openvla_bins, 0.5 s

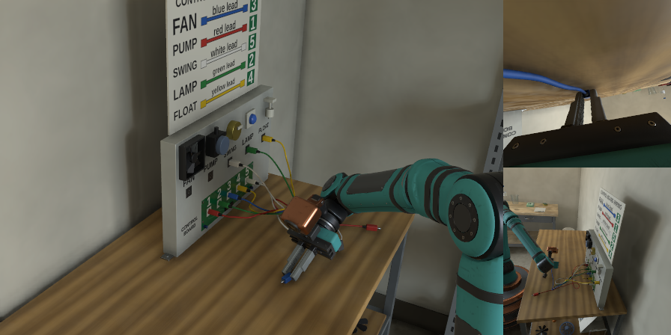R 88 232 1295, -56 75 -34, 76 31 -57, 13. Base. Camera 778, 4 -90 -43

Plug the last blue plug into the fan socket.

126 107 119 132 142 126 7 128 128 128
